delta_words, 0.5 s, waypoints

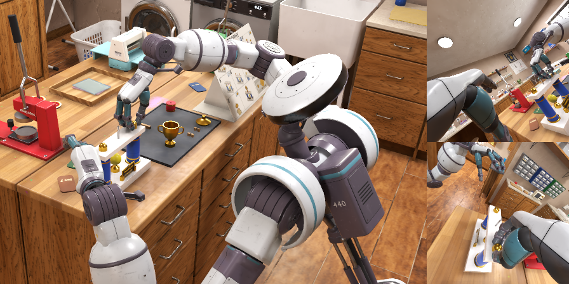R -185 905 1634, 1 100 1, -72 2 -70, 13, tips 21 42 152, 34 75 154, 9 75 154. L -286 858 1272, -38 66 65, 33 75 -57, 119, tips 21 14 152, 30 -130 154, 6 -130 154. Base. Camera 1081, 4 51 86, 100 -8 0

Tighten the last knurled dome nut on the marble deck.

R right 1 up 3 near 3 cw 46 tipleft 1 close 13t504526490i497485495m499486493 L right 1 tipaway 0i500500500m500500500 B500501500
